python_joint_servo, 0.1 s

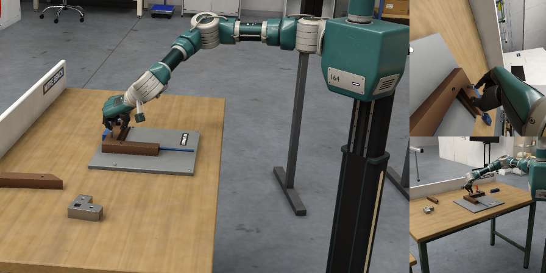R joints 87 58 -111 76 -136 77 -117, 566 -515 82, -35 -42 -84, 77 -64 0, 11, tips 15 28 125, 15 67 126, 6 43 73, -10 42 65, -22 40 59. Torso joints 798. Base. Camera 1593 1022 793, -63 -68 -37, -75 66 5
arm.servo_j([1.516, 1.008, -1.935, 1.327, -2.367, 1.346, -2.045])
arm.gripper.move(0.011)
arm.move_thumb(0.015, 0.028, 0.125)
arm.move_index(0.015, 0.067, 0.126)
arm.move_middle(0.006, 0.043, 0.073)
arm.move_ring(-0.010, 0.042, 0.065)
arm.move_little(-0.022, 0.040, 0.059)
torso.move(0.798)
base.move(0.000, 0.000, 0.000)

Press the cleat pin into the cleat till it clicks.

arm.servo_j([1.487, 0.992, -1.940, 1.301, -2.368, 1.322, -2.032])
arm.move_thumb(0.015, 0.029, 0.125)
arm.move_index(0.016, 0.066, 0.126)
arm.move_middle(0.006, 0.043, 0.074)
arm.move_ring(-0.010, 0.041, 0.065)
arm.move_little(-0.021, 0.040, 0.059)
